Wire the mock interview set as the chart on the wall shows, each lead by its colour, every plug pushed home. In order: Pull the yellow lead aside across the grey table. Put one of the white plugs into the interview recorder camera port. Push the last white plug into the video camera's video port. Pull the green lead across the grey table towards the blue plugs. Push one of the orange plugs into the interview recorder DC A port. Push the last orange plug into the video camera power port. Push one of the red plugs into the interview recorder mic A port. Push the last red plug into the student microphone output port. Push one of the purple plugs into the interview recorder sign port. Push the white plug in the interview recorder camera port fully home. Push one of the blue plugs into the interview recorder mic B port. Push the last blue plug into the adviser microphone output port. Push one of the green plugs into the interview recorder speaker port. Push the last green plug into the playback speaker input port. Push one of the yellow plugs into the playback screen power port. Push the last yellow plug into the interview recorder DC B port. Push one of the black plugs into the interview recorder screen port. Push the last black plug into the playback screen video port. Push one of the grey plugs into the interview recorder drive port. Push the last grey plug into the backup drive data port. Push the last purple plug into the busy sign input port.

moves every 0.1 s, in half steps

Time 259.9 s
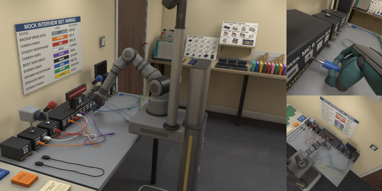C521 R426694675455587517535500594004t515527590i516549592m505538552e485591652

R489502506
R491500505
R492500503
R495498502
hold
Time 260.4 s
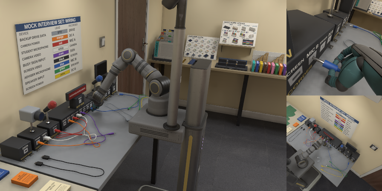C521 R424694676455587517535500594004t515527590i516549592m505538552e484593652

hold
hold
hold
hold
hold
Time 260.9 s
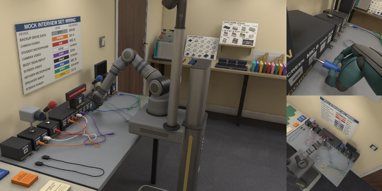C521 R424694676455587517535500594004t515527590i516549592m505538552e484593652

hold
hold
Rt502507497m500500501
R497500501
R495498502
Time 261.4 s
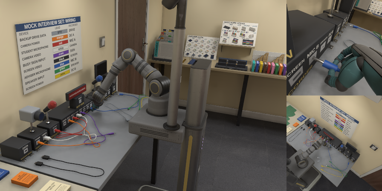C521 R423694676455587517535500594004t515527590i516549592m505538553e484593652

R488494501
R484492502
R480494504
R474496508t502509497i501490495
R474498508t503511496i502489494
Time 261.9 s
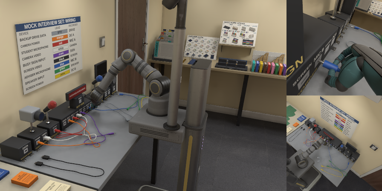C521 R420693676455588517536500593004t515527589i515549591m505538553e484594651

Rt503513495i503488493
R487498505t503514493i503486491
R485500504t504516492i503484490
R483500503
R480500504
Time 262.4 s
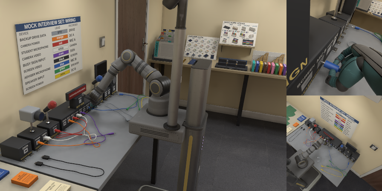C521 R419693677455587518536500593003t514528589i515549591m505538553e483594651

R480498504
R483500503
R483498503
R483498503
R483498503
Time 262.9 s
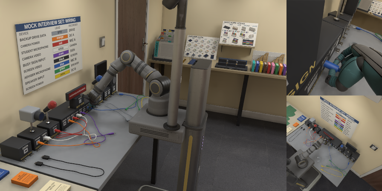C521 R417693677455588517536500593003t514528589i515549591m505538553e482595651

R481498503
R481500503
R481500503t503516492
hold
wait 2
R489498500
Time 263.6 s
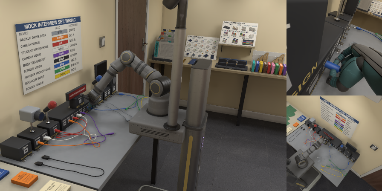C521 R416693677455587518536500593003t512529589i515549591m505538553e482596651

R496498498
R502500496
R504500495
R504500495
hold
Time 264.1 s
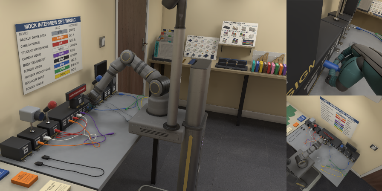C521 R417693677455587517536500593003t515529589i515549592m505538553e482595651

hold
R500498500500500500500
Rt502515492i504483489
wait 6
Rt501515492
Rt500507497i501491496
R503498497t500499500i500499500
Ri500501500
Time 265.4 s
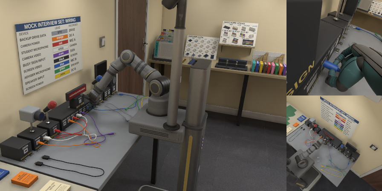C521 R417693677455587518536500593005t514527590i515550593m505538553e482595651

R502500496t500499499i500501499
Rt500498500i500501499
Rt500496501i500502499
Rt499495501i499506499m500499504
Rt500497500i499506499m500500505
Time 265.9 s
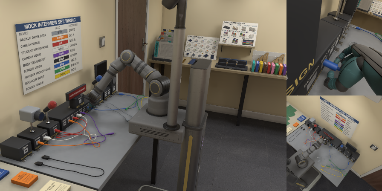C521 R417693676455587517535500594012t514522590i514556591m505537555e482595651

Rm500500505
Ri500501500m500500505
Rm500499504
Rt500500501m500499503
Rm500500502
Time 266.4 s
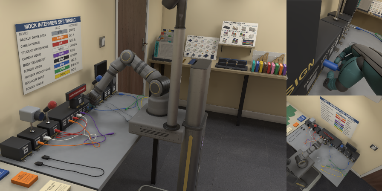C521 R417693676455587518535500593013t514522590i514558591m505537561e482595651

R502498501i500499500m500500502
R505486502m500500502
R511470505m500500502
R521448516500498500500
R532432532500496500500m500500499
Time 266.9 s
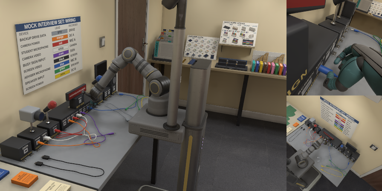C521 R420687678454587517535500594013t514522591i514557591m505537563e485591651

R544426557500492500500m500500499
R555430582501490503500
R563444603501488503500
R567460614501488503500
R569474619499488502500
